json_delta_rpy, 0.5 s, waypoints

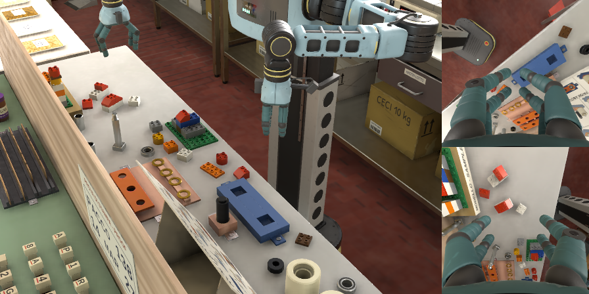R 406 -315 197, 0 0 -100, -96 28 0, 77, tips 18 -47 131, 19 46 131, -19 46 131, -19 -46 131. L 413 315 192, 0 0 -100, 81 59 0, 12, tips 19 14 131, 19 -14 131, -19 -14 131, -19 14 131. Base. Camera 1261 1021 899, -57 -60 -57, -72 70 -2

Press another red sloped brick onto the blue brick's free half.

{"right": {"position": {"x": -4.5, "y": 1.4, "z": 0.2}, "rotation": {"roll": 0.0, "pitch": 0.1, "yaw": 16.4}, "thumb": {"thumb_x": 0.1, "thumb_y": -0.2, "thumb_z": 0.0}, "index": {"index_x": 0.0, "index_y": -0.5, "index_z": -0.1}, "middle": {"middle_x": 0.0, "middle_y": -0.4, "middle_z": -0.3}, "ring": {"ring_x": 0.0, "ring_y": -0.3, "ring_z": -0.7}}, "left": {"position": {"x": -6.3, "y": -31.0, "z": -26.9}, "rotation": {"roll": 0.0, "pitch": 0.2, "yaw": -31.9}, "thumb": {"thumb_x": 0.0, "thumb_y": 0.2, "thumb_z": 0.1}, "index": {"index_x": 0.0, "index_y": -0.3, "index_z": 0.8}, "middle": {"middle_x": 0.0, "middle_y": -0.3, "middle_z": 0.8}, "ring": {"ring_x": 0.0, "ring_y": 0.2, "ring_z": 0.8}}, "base": {"forward": 0.0, "left": -0.1, "turn_left": 0.0}}
